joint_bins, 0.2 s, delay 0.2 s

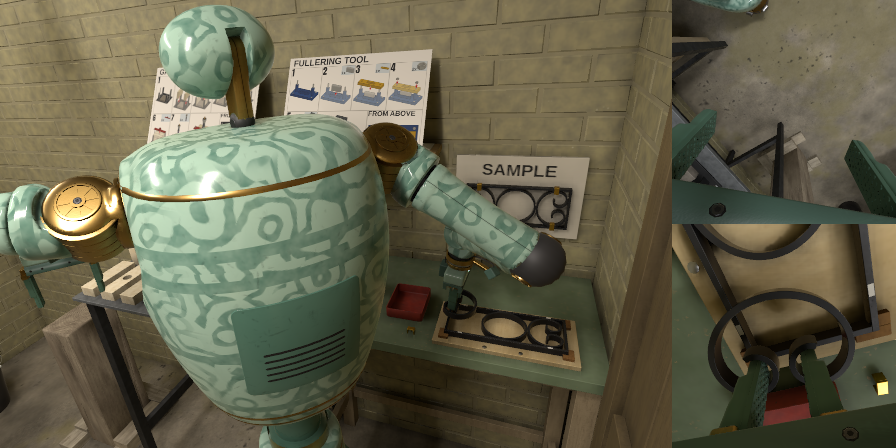R joints -53 32 33 119 72 -84 -25, 135 -481 63, 13 1 -99, -63 77 -7, 28. L joints 132 79 -144 123 114 -88 66, 335 387 260, 0 0 -100, 0 100 0, 110. Torso joints 487. Base. Camera -638 107 741, 85 -31 -42, -38 -92 -9

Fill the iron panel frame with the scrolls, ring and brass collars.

128 125 129 128 127 128 126 1 128 128 128 128 127 128 128 255 129 128 128 128
